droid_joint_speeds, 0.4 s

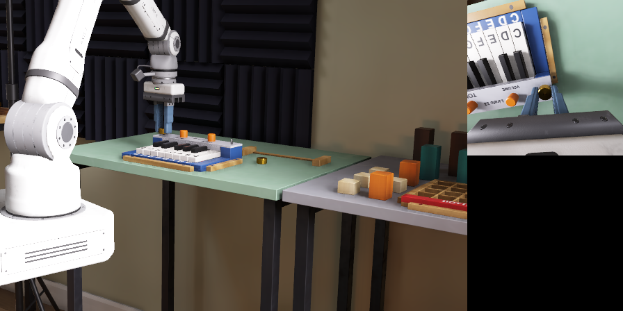R joints -27 25 101 0 54 -161, 524 239 844, 0 0 -100, -14 99 0, 23. Torso joints 337. Base. Camera -552 -1255 1119, 65 73 -18, 75 -66 3

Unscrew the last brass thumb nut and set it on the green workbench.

[0.00, -0.01, 0.01, 0.00, -0.01, -0.13, 0.65, 0.000, 0.000, 0.000, 0.000]
